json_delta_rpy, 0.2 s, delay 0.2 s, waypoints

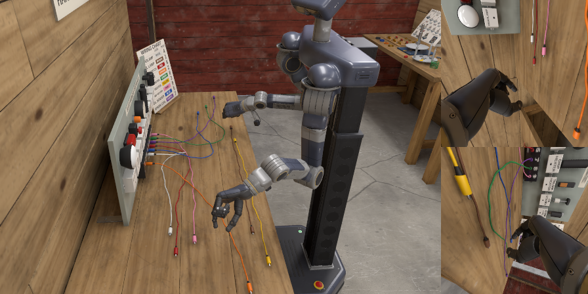R 330 -398 896, 18 -75 -64, 97 23 0, 13, tips 15 27 124, 15 67 126, 7 43 74, -10 41 66, -22 39 60. L 420 487 971, 32 69 -64, -91 42 0, 13, tips 15 -27 124, 15 -67 125, 7 -44 74, -10 -40 66, -21 -39 60. Base. Camera 473 1276 1733, -5 -85 -52, -100 6 0

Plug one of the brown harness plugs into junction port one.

{"right": {"position": {"x": -13.3, "y": -5.9, "z": -28.5}, "rotation": {"roll": -0.1, "pitch": 0.0, "yaw": -11.7}, "thumb": {"thumb_x": 0.2, "thumb_y": 0.6, "thumb_z": 0.0}, "index": {"index_x": -0.1, "index_y": 0.0, "index_z": 0.0}, "middle": {"middle_x": 0.0, "middle_y": 0.0, "middle_z": -0.2}, "ring": {"ring_x": 0.0, "ring_y": 0.0, "ring_z": 0.1}, "little": {"little_x": 0.5, "little_y": 0.1, "little_z": -0.7}}, "left": {"position": {"x": 0.0, "y": 0.4, "z": -0.2}, "rotation": {"roll": 0.2, "pitch": 0.0, "yaw": -0.5}, "thumb": {"thumb_x": -0.3, "thumb_y": 1.0, "thumb_z": -0.2}, "index": {"index_x": -0.2, "index_y": -0.2, "index_z": 0.0}, "middle": {"middle_x": 0.0, "middle_y": 0.0, "middle_z": -0.5}, "ring": {"ring_x": -0.1, "ring_y": -0.1, "ring_z": -0.6}, "little": {"little_x": 0.7, "little_y": -0.1, "little_z": -0.4}}, "base": {"forward": -0.1, "left": 0.3, "turn_left": 0.0}}
